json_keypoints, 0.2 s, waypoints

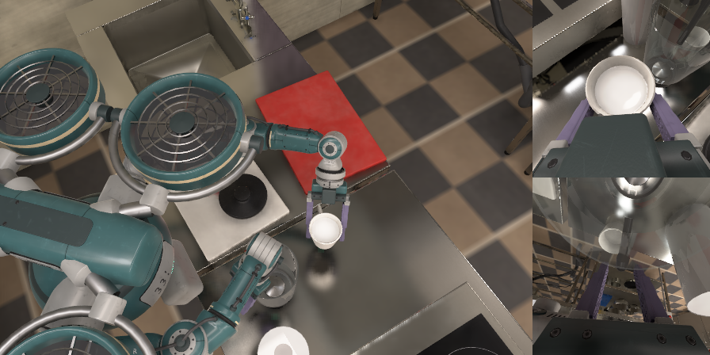R 264 17 183, -27 -33 -90, 87 -50 -7, 40. L 425 232 178, 11 -67 -73, -99 -15 0, 70. Camera 464 -136 1204, -20 42 -89, 96 28 -8
{"right": {"points": [296.3, 56.8, 291.2, 238.2, 31.6, 185.0, 290.2, 1.9, 180.6]}, "left": {"points": [412.3, 312.1, 265.5, 380.5, 224.6, 177.5, 469.4, 238.4, 177.6]}}

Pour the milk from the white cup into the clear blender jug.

{"right": {"points": [296.8, 57.0, 361.2, 238.2, 31.6, 255.2, 290.1, 1.7, 250.7]}, "left": {"points": [412.3, 311.8, 336.4, 385.5, 225.0, 248.4, 464.6, 237.4, 248.5]}}
